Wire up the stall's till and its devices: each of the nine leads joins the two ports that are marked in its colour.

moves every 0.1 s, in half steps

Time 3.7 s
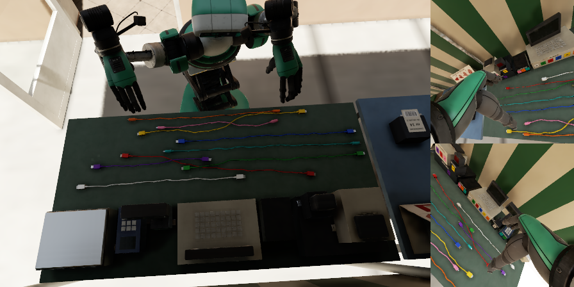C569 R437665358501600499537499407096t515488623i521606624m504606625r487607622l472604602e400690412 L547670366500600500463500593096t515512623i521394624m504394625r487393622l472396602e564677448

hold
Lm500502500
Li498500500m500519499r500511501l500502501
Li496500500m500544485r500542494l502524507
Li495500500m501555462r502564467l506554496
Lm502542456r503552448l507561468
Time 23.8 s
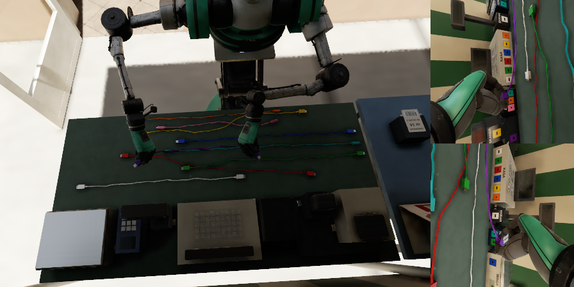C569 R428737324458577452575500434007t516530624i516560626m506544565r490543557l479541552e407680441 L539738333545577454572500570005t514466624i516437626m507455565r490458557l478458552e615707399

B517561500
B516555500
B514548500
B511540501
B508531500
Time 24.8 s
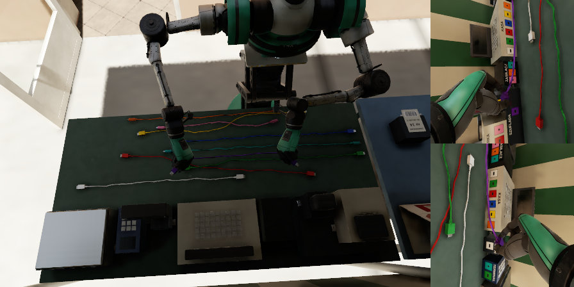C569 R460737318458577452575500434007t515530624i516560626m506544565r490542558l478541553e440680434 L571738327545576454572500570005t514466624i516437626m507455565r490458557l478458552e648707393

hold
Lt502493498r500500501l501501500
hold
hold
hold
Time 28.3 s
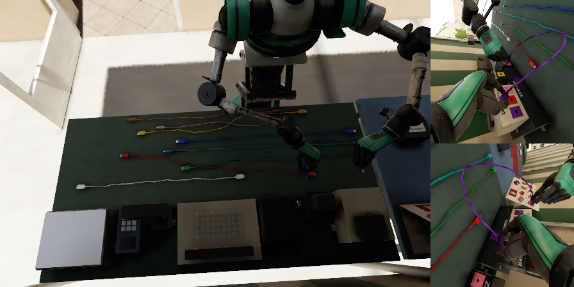C569 R591746318501576435600498500007t516530624i516559625m507545563r490543556l478542551e496721390 L634728318499577436600502501005t514467624i516437626m507455565r490458558l479459552e688690425

R564528468500488497500 L510518474500506500500
R532528463t501514496 L504512482
R506518472499498498500 L498506491
hold
R497500500t501512497i502488496
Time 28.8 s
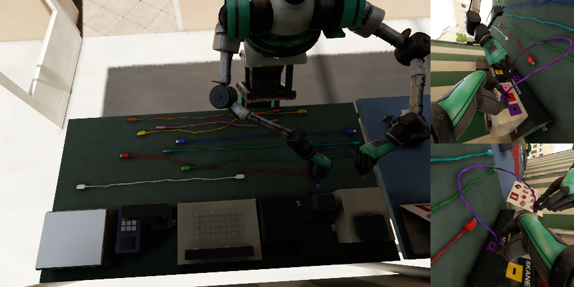C569 R601752311505576435600498506007t516530624i516559625m507545563r490543556l478542551e505719387 L635731314498577436600502499005t514467624i516437626m507455565r490458558l479459552e686692421

Rt500508498i501492498
Rt500507498i501494498m500499501
Rr500500501l501499501
Rm500499502 L500498500
hold
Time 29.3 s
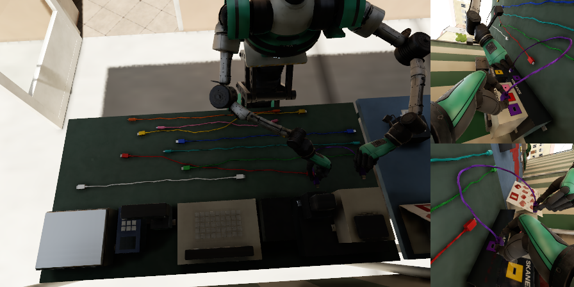C569 R601752311505576435600498506007t515530624i516560626m507544564r490543557l478541552e505719387 L635731314498577436600502499005t514467624i516437626m507455565r490458558l479459552e686692421

hold
hold
hold
R502512496501500502500 L505510496500498500500
R503524490503500500500t501509498i501491497 L510524490503496500500t502491497i501509497r499500499
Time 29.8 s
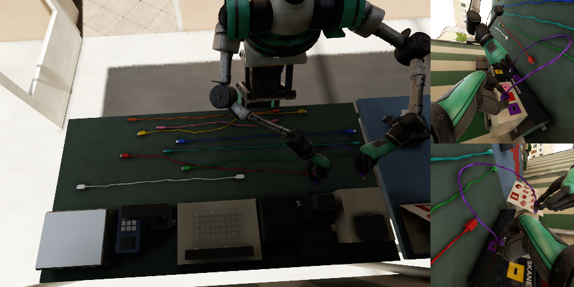C569 R601753311505576435600498506007t515530624i516560626m507544565r490543557l479541552e506719387 L636732313498577436600502500005t514467624i516437626m507455565r490458558l479459552e686692421

R505538486504500502500i501490497m500501499 L516540482504494502500t502490497i501510497m500500499l500499499e491508489
R506544482504500502500r499500499l500501499 L520546477505492503500r500499498e488510481
R510538480 L516540475504492502500
R508526478503500500500m500500499 L504530476m500500499
R508510484 L498516481503496500500
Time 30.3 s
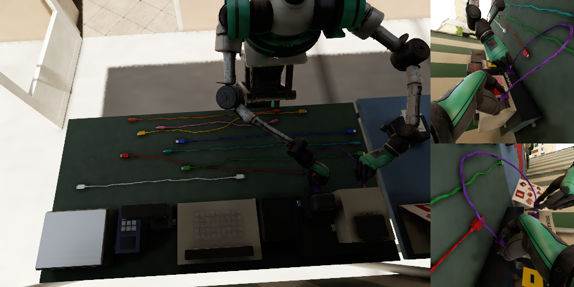C569 R603762306504578438600499505007t515530624i516560626m507545563r490543556l478542551e512719386 L639742308500579439600504505005t514467624i515437625m507455563r490457556l478458551e683695417

R504504489 L496508488
hold
hold
L500498500
hold
R500500500
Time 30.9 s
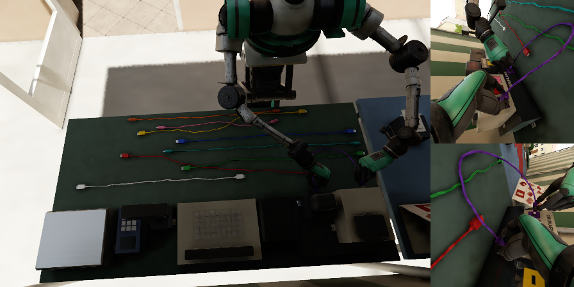C569 R603762305504578438600499506007t515530624i516559626m507545563r490543556l478542551e514718386 L639742307501580439600504506005t514467624i515437625m507455563r490457556l478458551e682696415

R502502499 L499500498499504498500
R503502498497500500500 L496502495498506497500
R503500498 L498504494
R502502496 L498504494
R502500493 L498502494
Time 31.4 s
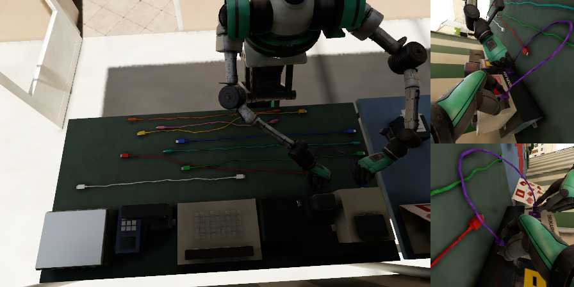C569 R604763304504578437600499506007t515530624i516559626m507545563r490543556l478542551e514718386 L638743305500579439600502503005t514467624i515437625m507455563r490457556l478458551e681696414

R502500493 L498500494
R501498494 L501498494
R498498494 L502498493
R497498492 L502498493t500489497i502511497
R497500492 L502500493t500487496i502513496
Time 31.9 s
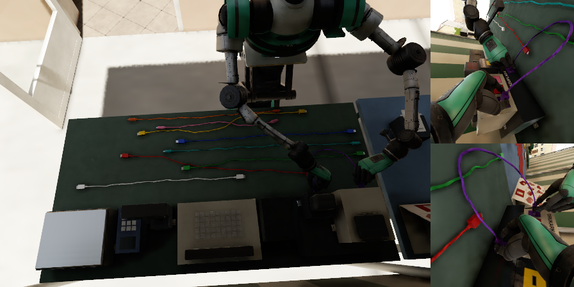C569 R604763303505578437600499506007t516530624i516559625m507545563r490543556l478542551e516718386 L639743304500579439600502503005t515466624i516437625m507455563r490457556l478458551e680697413

Rt500512497i502489497 L502500493t500485495i502515495
Rt500514496i502487496 Lt500483495i502516495
Rt500516495i502485495 Lt501481494i503518494
Rt501517495i503483494 Lt501480493i503520493
Rt501519494i504481493
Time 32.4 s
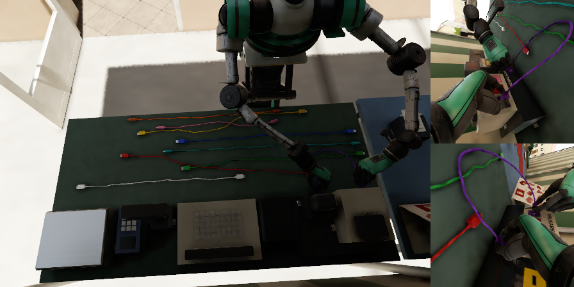C569 R604763303505578437600499506006t516531624i516559626m507545563r490543556l478542551e516718386 L639743304500579439600502503004t515466624i515438625m507455563r490457556l478458551e679697413

R497500492503498500500t502528489i505472487 L501500492503500500500t502472488i505528487
R495500487507498502500t502530488i504471486 L503498488506500501500t503471487i506530486
R495498484511498501500t502530487i503470485 L505498484508502501500t502470487
R492498481511498501500t502530487 L507498479510502500500
R491502482504498499500 L506500478503502500500
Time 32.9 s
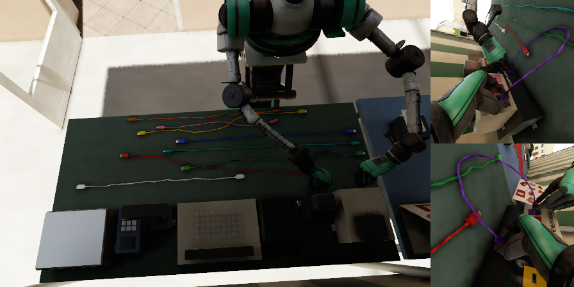C569 R603762302505582443600499508005t517532624i517559626m507545563r490543556l478542551e518715384 L639743303499583444600503501004t515465624i515438625m507455563r490457556l478458551e677696409

R490508480492500499500 L505504481490500500500
R491514482482500499500 L505510484480498498500
R492514483477502500500 L505512484476498498500
hold
R491506482501502502500 L505502481503498500500
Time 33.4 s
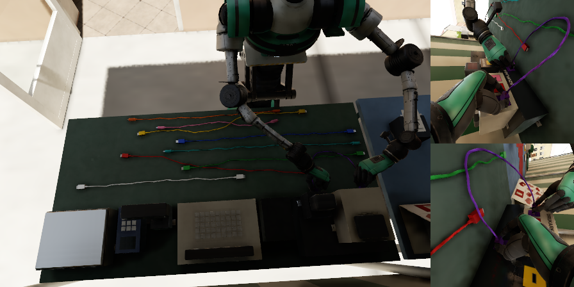C569 R603763301507574433600499508005t517532624i517560626m507545563r490543556l478542551e516718386 L639744303499575434600502500003t515465624i516438625m507455563r490457556l478458551e679699412

R492502481511502501500 L505498481511498501500
hold
R491504482 L504500482502498499500
hold
hold
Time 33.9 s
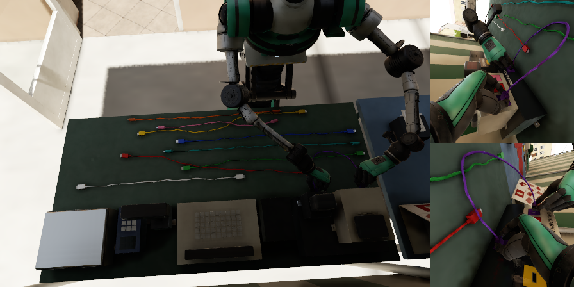C569 R603763301506578437600498508005t517533624i517560626m507545563r490543556l478542551e517717385 L639743303499579439600502501003t515465624i516438625m507455563r490457556l478458551e677698410

hold
R490504480504494502500 L502502480503490500500
R487502477510490503500 L500500477508486501500
R492502476511498501500 L502500476510494500500
R494504477508510501500t501528488i504468484 L504500476508506501500t503470486
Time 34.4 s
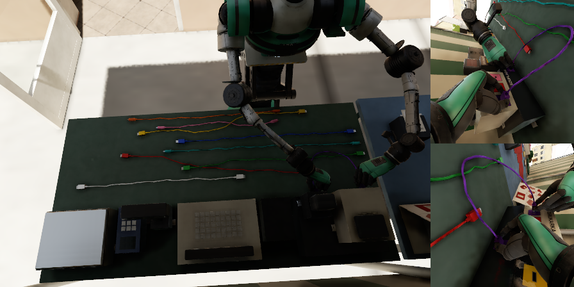C569 R603762301508581443599498511005t517533624i517560626m507545563r490543556l478542551e519714384 L639743302500582443600502504004t516465624i516438625m507455563r490457556l478458551e676697409

R497506480498518501500 L508502478497514500500
R496510482486518501500 L509506483484514500500
R495512487478506502500e475512504 L506510485477502500500e512508519
R490512487480494500500 L500512484479490499500
R488508484493492501500 L499506483494490499500
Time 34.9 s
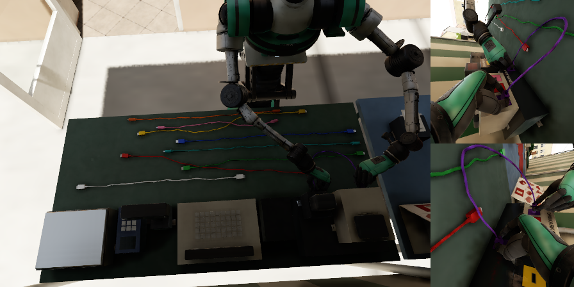C569 R603763300506574433600499508005t517533624i517560626m507545563r490543556l478542551e516716385 L639743302498575434600502500003t517464624i516437625m507455563r490457556l478458551e678698411

R489504483508498501500 L502500480508494501500
R491504482511502501500i505468484
L504502482504498499500
R490506485501502502500 L503502485
L503502485500498500500
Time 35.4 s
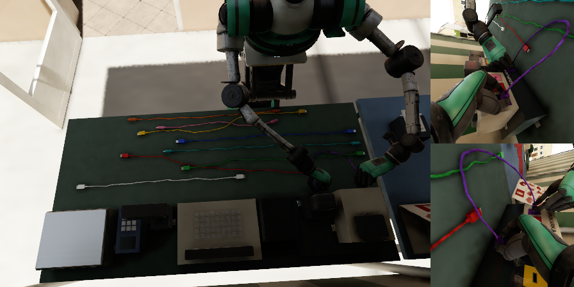C569 R603763300506578438600498508005t516533624i516560626m507545563r490543556l478542551e517715384 L639743302499579439600502501003t517464624i515437625m507455563r490457556l478458551e677697409

hold
L505502484503498500500
L506500478508498501500
L506500475511498501500
L506500475510498500500
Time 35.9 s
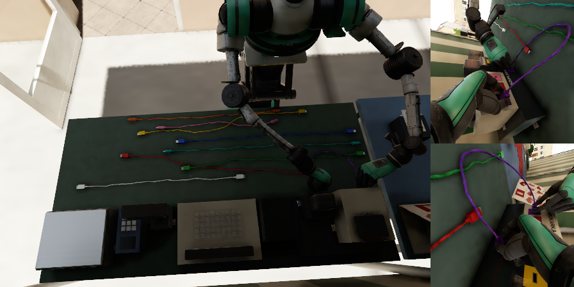C569 R603763300506578438600499508005t516533624i516560626m507545563r490543556l478542551e517715384 L639743301498583444600503501003t518464624i516437625m507455563r490457556l478458551e675696407

L506502478497498500500
L506506482486498498500
L506510485478496497500
L506510485479496499500
L506508482493498501500
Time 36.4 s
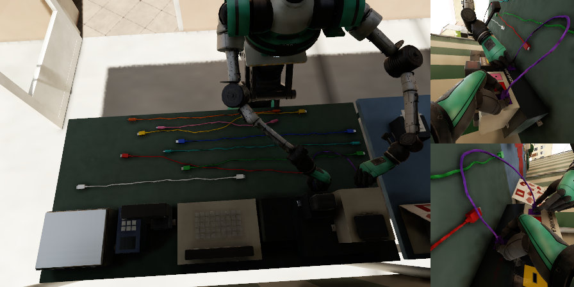C569 R603763300506578438600499508005t516533624i516560626m507545563r490543556l478542551e517715384 L639743301499577436600502501003t518464624i516437625m507455563r490457556l478458551e677698410

L506504478508498501500
L506502478510498500500
hold
hold
R490502480507502502500 L503504485
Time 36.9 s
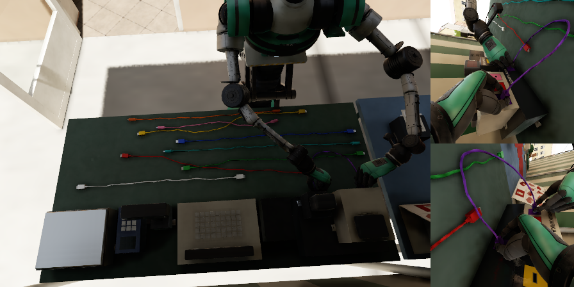C569 R603763300506578438600499508005t516533624i516560626m507545563r490543556l478542551e517715384 L639743301498580439600503500003t518464624i515437625m507455563r490457556l478458551e676697408

R490502477510502503500 L504502489
R490506477496502501500 L502502493
R488510481482502499500 L502500496
R487508480487502500500 L500500500
R488506479501502502500 L498498501
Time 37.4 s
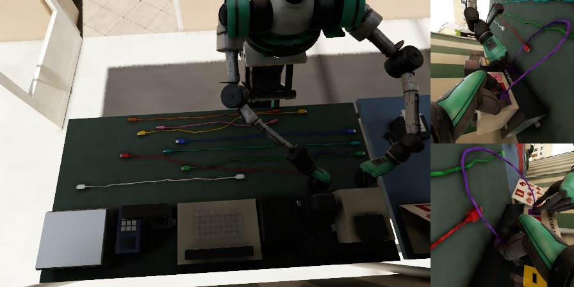C569 R603763300507577436600499509004t517533624i516560626m507545563r490543556l478542551e517715384 L639743302499579439600502501003t516464624i515437625m507455563r490457556l478458551e677697410

R489504483506502501500 L498498501
R491504489
R492502493 Lt504471487
R496502498
R497502502
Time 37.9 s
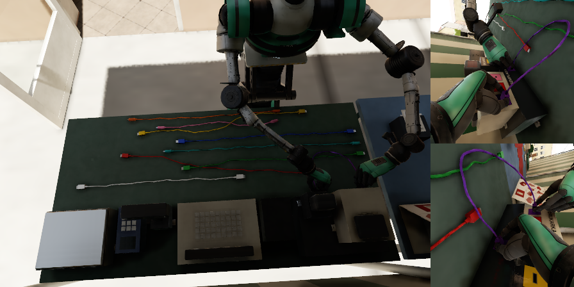C569 R603763300506578438600499508005t516533624i515560626m507545563r490543556l478542551e516715384 L639743302499579439600503501003t517464624i515437625m507455563r490457556l478458551e677697410

R499500506
R499500506 Lt502477491i504524491r499500499l500500499
Lt501486495i502516495m500499499
Li502515496
Rt504529488
hold
hold
L500498503
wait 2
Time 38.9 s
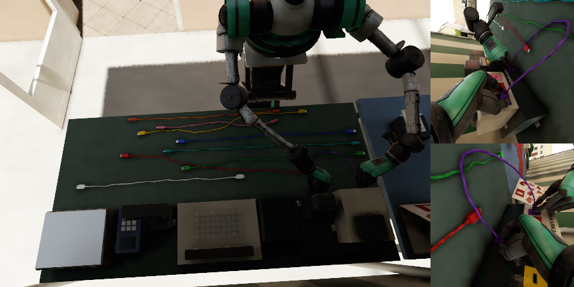C569 R603763301506578437600498508005t516532624i516560626m507545563r490543556l478542551e516716384 L639743302499579439600503501004t516465624i515436626m507454562r489457556l478458550e678697411

Rt503522492i504476490 Lt502490497i502512497
Rt501508498i501491498 Lt501496499i501504499
Rt500499500i499500500 Lt500501500i500499500
R501502507501500502500t499499500i498501500 Lt500501500i500499500
Rt500498499i499501499 Lt500502500i500498500
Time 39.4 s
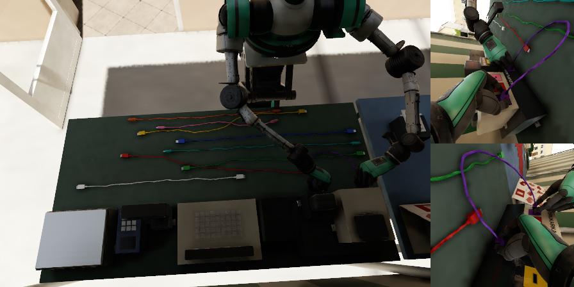C569 R603763301506578438600499507008t515530624i516562627m507545563r490543556l478542551e516716384 L639743302499579439600502501007t516467624i515434626m507454562r489457556l478458550e678697411

Rt500498500i499502499 Lt500502500i500498500
Rt500495500i498506499m500500502r500499501l500499501 Lt500506500i500496500m500501502r500501501l500501501
Rm500500504r500498504l500500503 Lt499506500i500498499m500502506r500501502l501503503
Rt500498500i500503500m500499504r500499504l500499504 Li500500499m500502507r500502506l500501504
Rm500499507r501498504l501497504 Lm499502508r500501504l501501503
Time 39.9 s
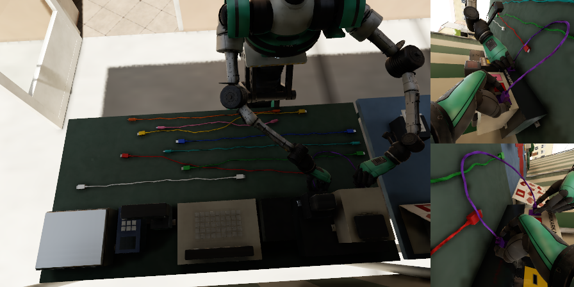C569 R603763301505578438600499508015t515526624i515568626m507544567r490541560l478541555e516716384 L639743302499579439600502501014t516473624i515432625m507457568r490459560l478460554e678697411

Rr500499505l501497504 Li500501500m499500506r501503504l501500506
Rm499501504r500499505l501499503 Lm500500502r501502503
Rm499500502r500501503l500500503 Li500501500m500500502r500501503
R500496503m500500502r500500502 L500496503m500500502r500500502l500500502
R499490508m500500502r500500501 L499490508
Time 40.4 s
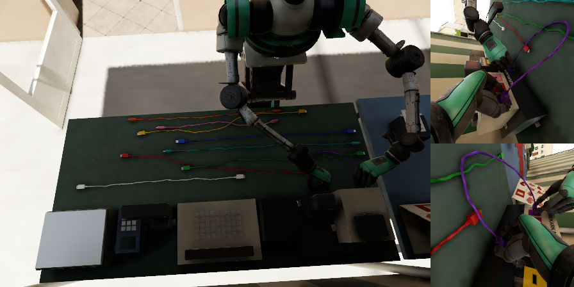C569 R603763302506578438600499508015t515526624i515568626m506544573r490540566l478539559e516716384 L639742302499579439600502501013t516473624i515432625m506457573r490461564l479461559e678697411

R498476524m500500502 L498478524r500499501
R496464544 L498466540500498500500m500499501r500499501e530476532
R496452569500508500500l501500500 L495460555500494500500r500499501
R489448587500516500500 L492460565500486500500r500500501
R468452586500526500500 L494470563502476499500
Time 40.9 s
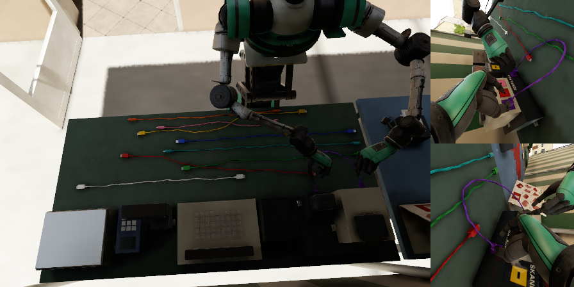C569 R601752317501578437600499501014t515526624i515568626m506543574r490540566l479539559e506718386 L638734314504579439600502508014t516473624i515432625m506456574r490460565l479461560e686692420

R439460568500532500500 L496478554502468499500
R411474539501538502500 L502484544500464500500
R394488514500538503500 L511490540500462500500
R386496500500538503500e433504527 L521496534500462500500
R384496497501538502500 L531504529500462500500
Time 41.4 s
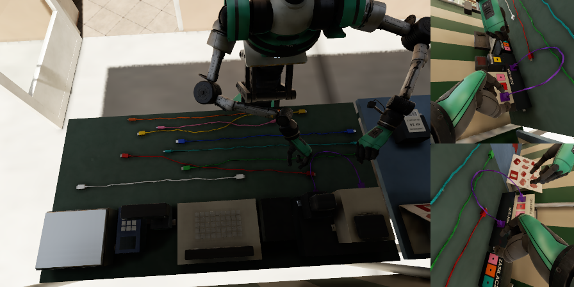C569 R579748324483578439596499473014t515526624i515568626m506543574r490540566l479539559e489723394 L641731324521579442593501536014t516473624i515432625m506456574r490460566l479461560e692686433

R385496496501540502500 L536510523500462500500
R386496497498540501500 L538512516500462500500
R386498497500538503500 L539514510499460498500
R384498497501538502500 L540514509500460497500
R385496496501538502500 L540516509499462498500
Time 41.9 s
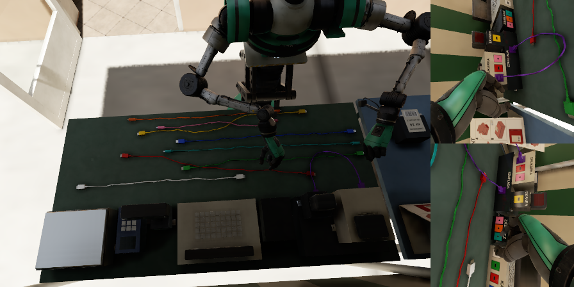C569 R547747324463578450580499440014t515526624i515568626m506543574r490540566l479539559e474722403 L652735329542579454574500567014t516473624i515432625m506456574r490460566l479461560e694685438

R385496496500538503500 L540514509499462498500
R385496496500538503500 L540516509499462498500
R386496497500538503500e455478527 L540514509499462498500
R388496496498538501500e457474526 L540516509500462500500
R388496496500538500500 L540514509500462500500
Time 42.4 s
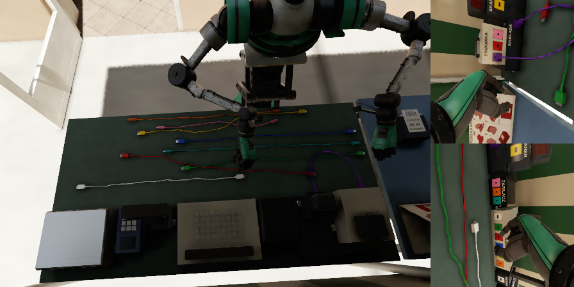C569 R520746323449577462559500419014t515526624i515568626m506543574r490540566l479539559e462717410 L662739332554578468551501586014t516473624i515432625m506456574r490460566l479461560e694687439

R385496496501538502500 L542516508500462497500
R385496496501538502500 L542516508500462497500
R385496496500538503500 L542516508499462498500e495504484
R385496496500536503500 L542516508499462498500
R386496497500536503500 L542514508499462498500
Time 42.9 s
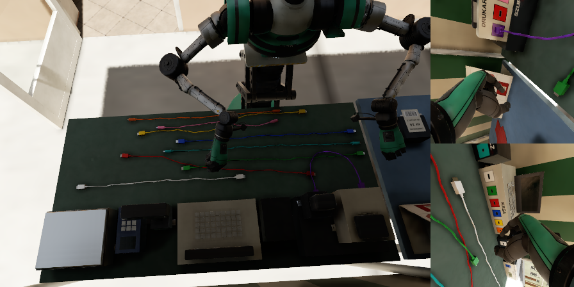C569 R487745323438577483526500404014t515526624i515568626m506543574r490540566l479539559e454711417 L674743335563577489516501599014t516473624i515432625m506456574r490460566l479461560e693688436

R388496496498536501500 L542516508502462499500
R406496497500532500500 L536512507502468499500
R429496497500524500500 L528510506500476497500
R460496498 L515506503499488498500
R486500501500504503500 L504502502500496500500
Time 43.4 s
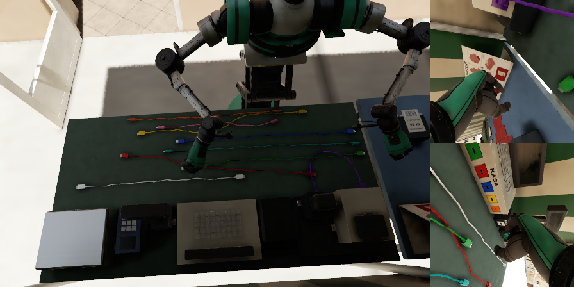C569 R469745322436577496506500400014t515526624i515568626m506543574r490540566l479539559e451707420 L681746337564577503495501600014t516473624i515432625m506456574r490460566l479461560e691691433

hold
R501500502500500500500
hold
hold
hold
B494497500
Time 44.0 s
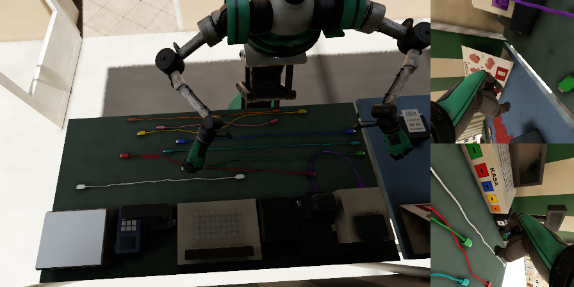C569 R469745323436577496506500400014t515526624i515568626m506543574r490540566l479539559e451707420 L681746337564577503495500600014t516473624i515432625m506456574r490460566l479461560e691691432

B484492500
R500498503 B473486500
B463481500
B455477500
B450475500
